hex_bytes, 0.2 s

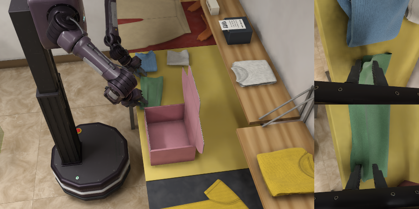R -84 1369 1213, 58 77 27, 79 -62 4, 25. L -91 1370 1428, 64 76 -6, 77 -64 6, 24. Base. Camera 1397, -1 75 66, 100 1 0

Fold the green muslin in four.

8018057E7800800800C627FB80D7E6800800800C8A800800800
